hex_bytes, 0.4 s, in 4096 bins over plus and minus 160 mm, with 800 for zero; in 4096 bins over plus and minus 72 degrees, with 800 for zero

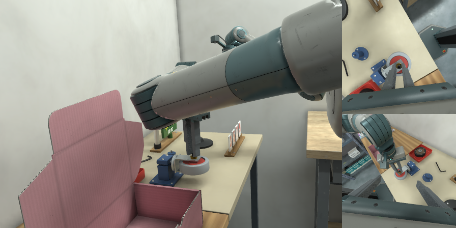R 131 232 1109, -44 74 -51, -40 34 85, 128. L 41 384 1005, 0 100 0, 66 0 -75, 19. Base. Camera 494, -2 24 97, 100 8 0

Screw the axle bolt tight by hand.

8008008008008008000008047F88027FB7FDA6FFFD800800800
